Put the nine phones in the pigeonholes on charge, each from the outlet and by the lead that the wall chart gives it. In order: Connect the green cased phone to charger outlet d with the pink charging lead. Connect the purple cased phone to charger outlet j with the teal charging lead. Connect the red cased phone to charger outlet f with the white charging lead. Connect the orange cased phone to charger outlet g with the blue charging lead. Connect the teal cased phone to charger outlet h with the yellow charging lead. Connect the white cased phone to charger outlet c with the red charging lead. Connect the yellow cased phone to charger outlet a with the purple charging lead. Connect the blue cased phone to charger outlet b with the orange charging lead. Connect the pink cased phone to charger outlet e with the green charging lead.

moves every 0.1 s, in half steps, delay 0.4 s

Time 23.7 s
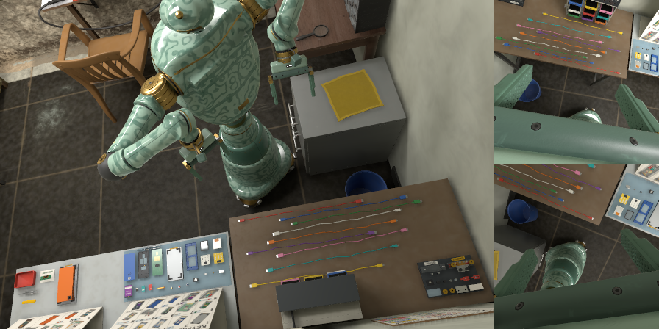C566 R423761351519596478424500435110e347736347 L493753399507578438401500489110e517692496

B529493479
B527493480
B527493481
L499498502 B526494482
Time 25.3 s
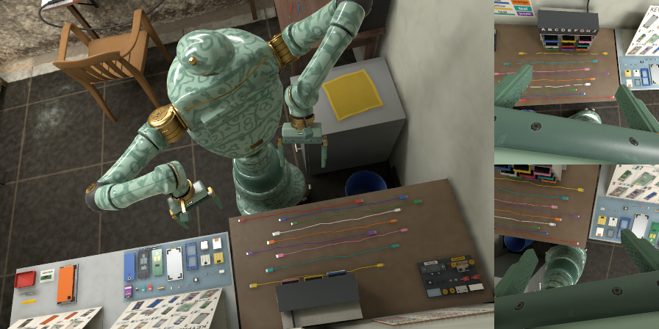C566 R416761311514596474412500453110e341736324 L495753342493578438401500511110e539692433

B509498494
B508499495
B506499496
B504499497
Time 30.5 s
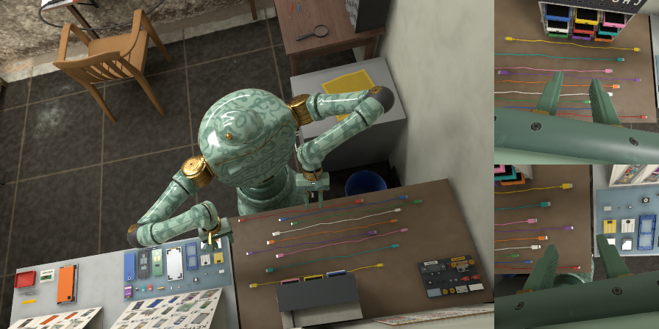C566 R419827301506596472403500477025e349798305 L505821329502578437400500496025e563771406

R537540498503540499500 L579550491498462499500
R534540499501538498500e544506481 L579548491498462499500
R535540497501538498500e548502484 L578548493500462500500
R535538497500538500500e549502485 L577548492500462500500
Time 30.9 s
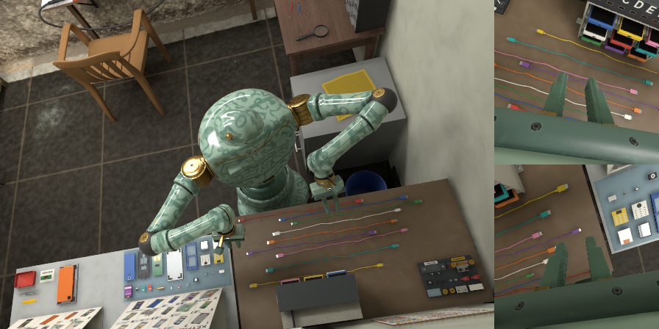C566 R426836300498596473400499506025e360801298 L523832327520578440405500468025e566776407

R535540497497538501500e553502486 L577550490500462500500
R534538499492538504500e557496488 L577550490501462498500
R534536499490536505500e563494490 L578550493501462498500
R534534499487534508500e570488492 L577548492498464499500
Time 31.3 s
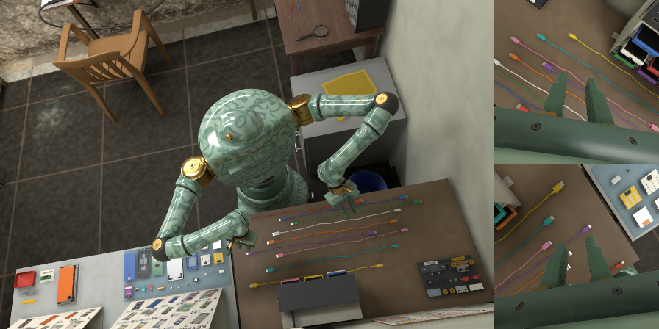C566 R434845300491597476406500535025e371802294 L540843326536578448418499443025e568782405

R534536501486536510500e573482495 L577548492498464499500
R534534499488536511500e574486500 L577548492500462500500
R534534499488534511500 L576548494500462500500
R532534500489534513500e580506506 L576550494498464499500
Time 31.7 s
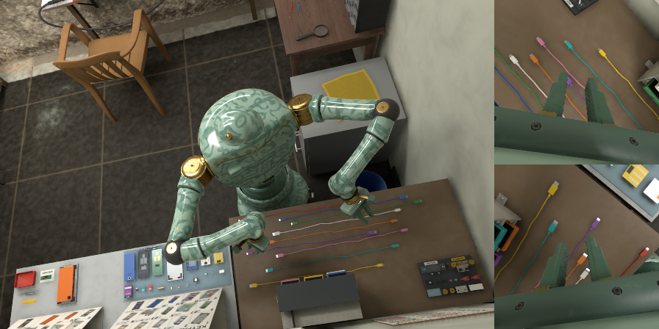C566 R442853299480595475420499560025e385801292 L557854324549577460437500422025e568787401

R532534500491534514500e579508510 L577550492498464499500
R534534499491534514500e578512514 L575550492500462500500
R534534501491534514500e576510519 L568550491500462500500
R534534501493534515500 L551556494500464500500
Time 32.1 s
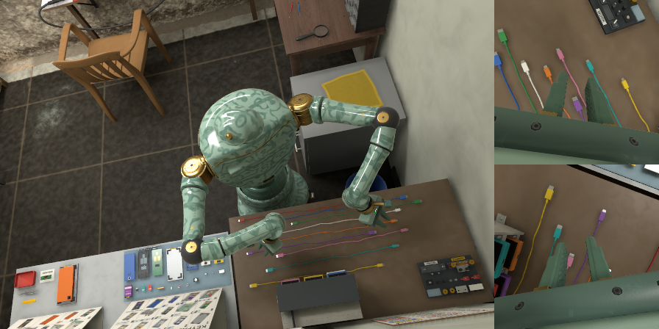C566 R449861299465590473439500579025e402800293 L574864322559577475461500408025e568794396

R534536499495534515500 L530560498498468499500
R530552500495530515500 L513556498498476499500
R525562500496524511500 L503540499500484500500
R515560501498514506500 L497520501500490500500
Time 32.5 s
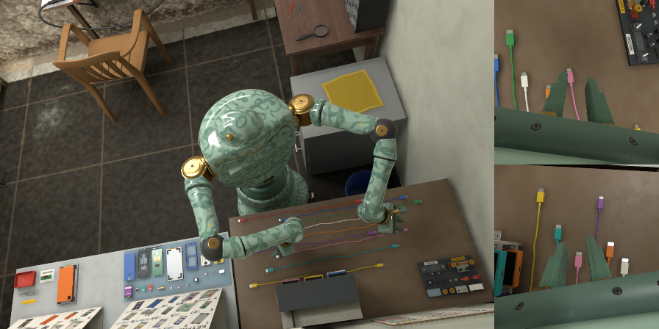C566 R457869298448583479462500592025e419802297 L589876321563577493489500401025e565803388

R504548501 L497504501
R499526502
hold
hold
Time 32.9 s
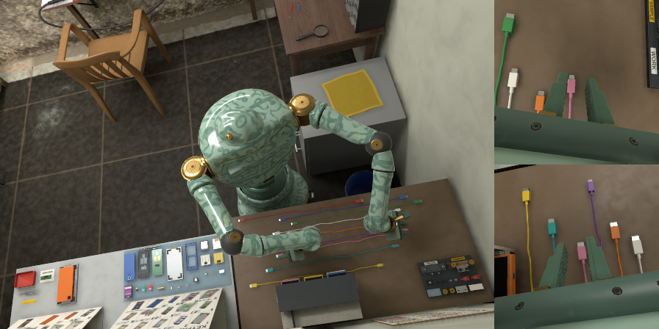C566 R463880298436576489483499598025e431812302 L592887321564577504506500400025e562810382

hold
hold
R498500499
hold
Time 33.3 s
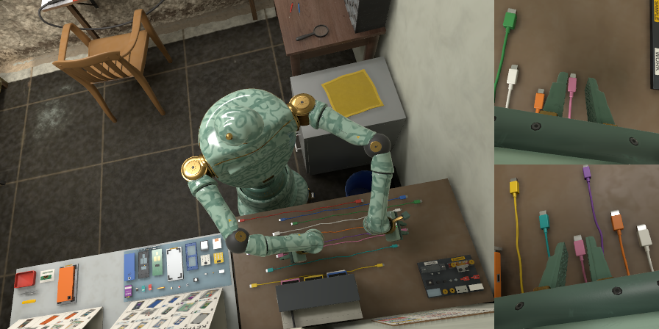C566 R463885298437577489483500599025e431815302 L592887321564577504506500400025e562810382

R498498499
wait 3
R499512502500502500500 L501506503500496500500
R497524503 L503516505500492500500
R497528503 L503526505500492500500
R497526503 L503528503500492500500
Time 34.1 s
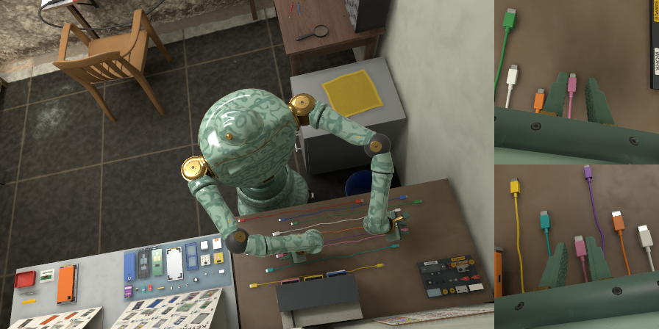C566 R463885298437577489483500599025e431814302 L592887321564577504506500400025e562810382

R499526504 L501526503
R500522500 L499524502
R500514500 L499516502
R499508502500500500500
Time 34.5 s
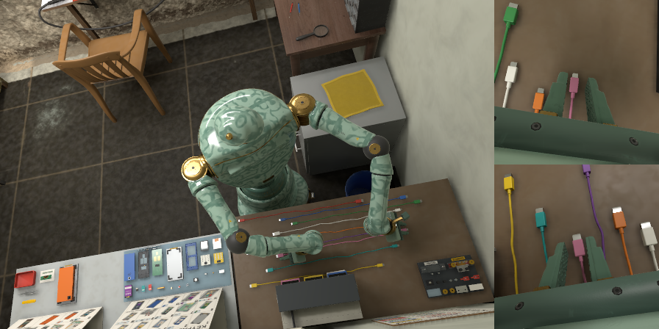C566 R463890298437577490484500599025e431819303 L593891321564577507511500401025e560814380

L500510500
hold
hold
R500506500 L496506501
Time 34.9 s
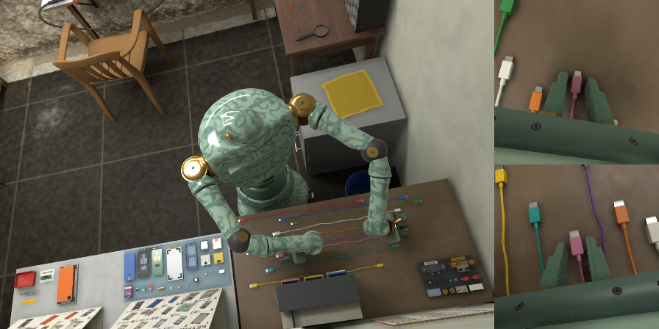C566 R463893299437577489484500599025e432820304 L593894321564576508512500401025e559816379

R500504500 L494502500
hold
R502504501501500498475 L494500500499500502475
hold
hold
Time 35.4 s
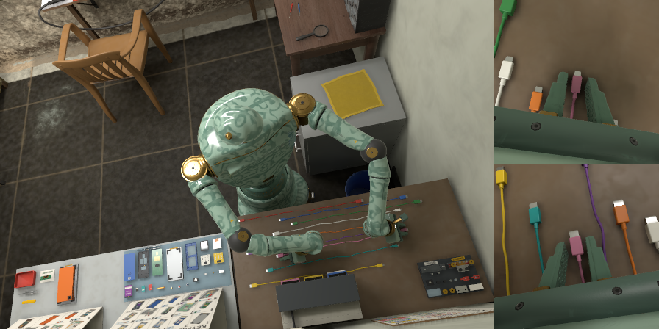C566 R463893299436576489484501599025e432820304 L593894321564576508512500401025e559816379

hold
hold
hold
hold
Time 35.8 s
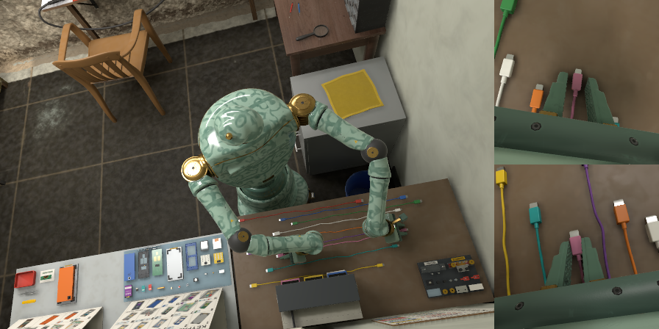C566 R463893298436576489485501599014e432820304 L592894321564576508512500401025e559815379

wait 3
L502502501
hold
hold
R499486502 L502484501
R501466503503498499500 L500464500500502500500
R504450501500488500500 L494440500500510500500
R506446500500478500500 L485426499501522498500
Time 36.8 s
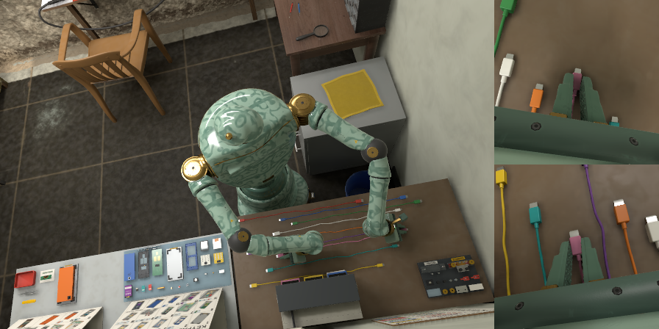C566 R463893298436576489484501599014e432820304 L592894321564577508512500401011e559815379

R511450499500470500500e501462498 L480426495501530498500
R513456500500466500500 L473434493500534500500
R513460500500464500500 L462450487500536500500
R511460499500462500500 L451464483500536500500
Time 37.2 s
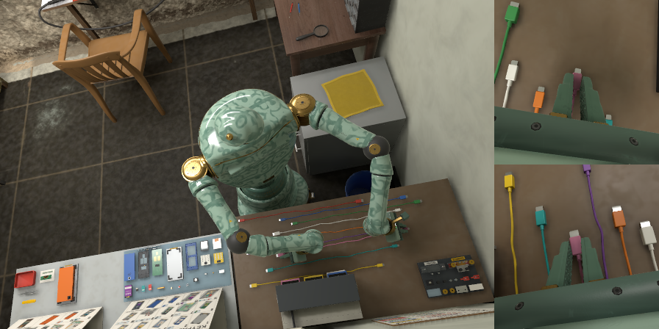C566 R464886299437577486478500598014e432813302 L592885321564577504507500400011e562807383

R506460500500462500500 L440484478500536500500
R503462499500464500500 L431500472500536500500
R494464498500464500500 L426506471500538500500
R487464496500464500500 L426506471500538500500
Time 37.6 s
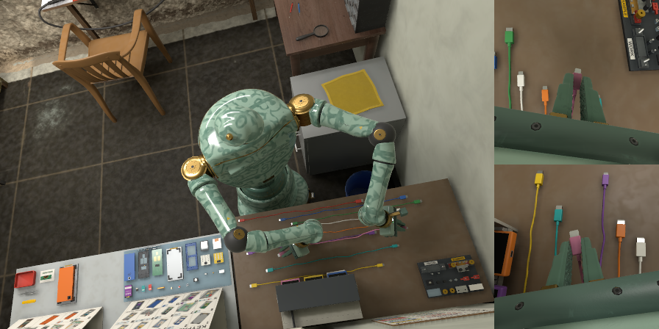C566 R466876298443577470454500589014e432804302 L585873319563576487481500402011e565798389

R480464495500464500500 L426506471500538500500
R478466497500464500500 L427506471499536502500
R478466497500464500500 L426508471499538502500
R478466497499464502500e453472488 L425506472500538500500
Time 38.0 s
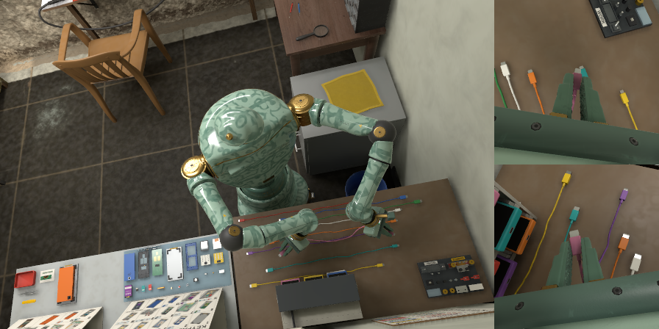C566 R466868298454577455431500572014e427795301 L570872313558576471454500411011e564798387

R479466495499464502500e451474490 L425506472500536500500
R477466494500464500500e445468494 L426506471500538500500
R476464496500464500500 L426506471500538500500
R478466497500464500500 L425506472500536500500
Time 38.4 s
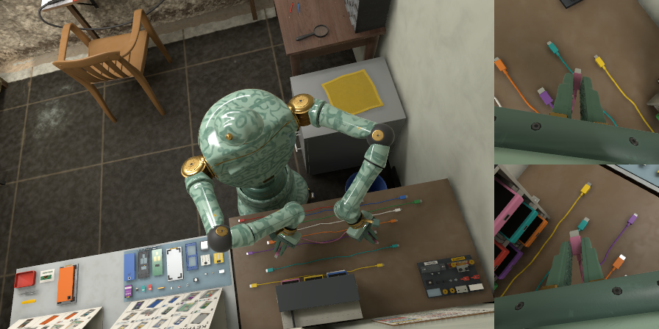C566 R462861297468577444414500550014e418788299 L554874306547576456432500427011e562799384

R479466495500464500500 L425508472499536502500
R478466497502464501500 L425506472499538502500
R479466499500466500500 L427506473500538500500
R479468499500468500500 L429508474500536500500
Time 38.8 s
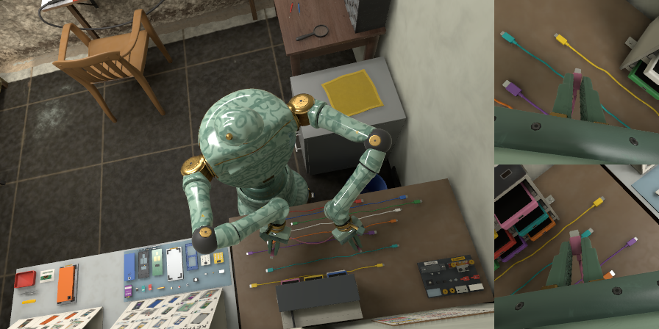C566 R457853296484576437403500525014e406781298 L538875300533576445414500449011e559800379

R484476497500476500500 L441522474500530500500
R490484499500484500500 L460534474500520500500
R496492501500492500500 L480542478500510500500
R499496502500496500500 L494536485499504502500
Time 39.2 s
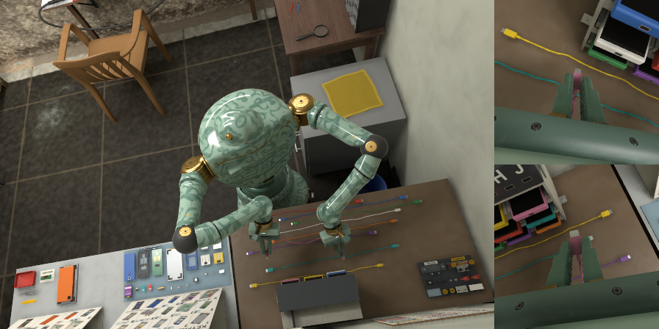C566 R452846295501577436400500498014e391776299 L522877293517577438403500474011e555802374

L502522494
R500500500
hold
hold
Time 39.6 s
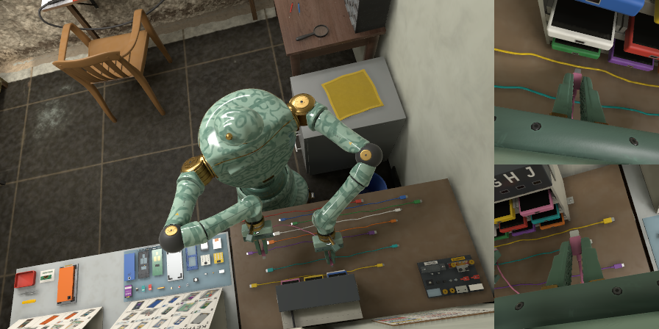C566 R450843295508577436401500487014e385776299 L515885288509577437401500487011e552808371

hold
hold
hold
L497496501
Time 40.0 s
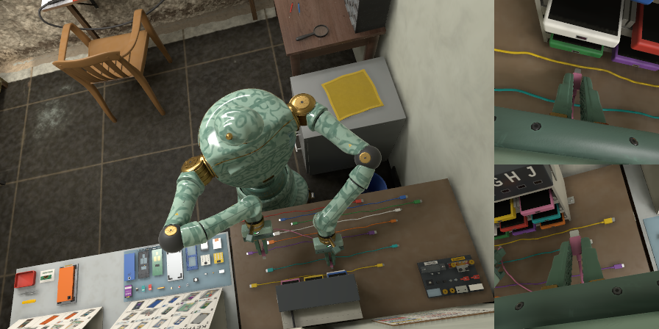C566 R450843295508577436401500487014e385776299 L515887287508577436401499487011e552809371

hold
R499498502
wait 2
L510500489
L518502477
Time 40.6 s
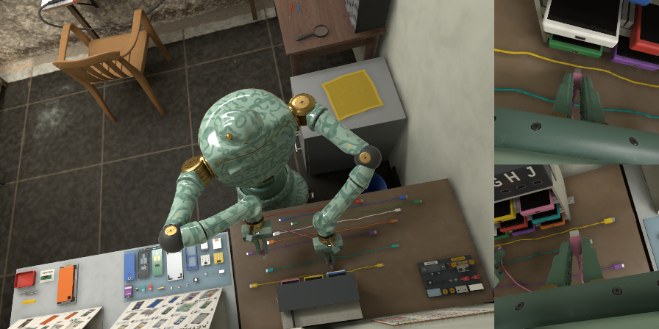C566 R450843295508577436401500487014e385776299 L515886288508577436401499487011e552809370

L514502477
L506500483
L503498486
L502498488
L501500485
